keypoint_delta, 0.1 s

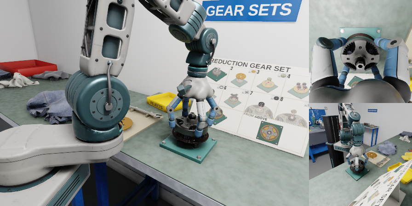R 133 285 573, 0 100 0, -17 0 99, 108, tips 0 -63 157, 63 0 158, 0 64 158, -64 0 158. Base. Camera 371, 1 36 93, 100 -4 0

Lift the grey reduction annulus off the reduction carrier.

R501467500498500514502500485t500522497i468500495m500465495r535500495 B500500500
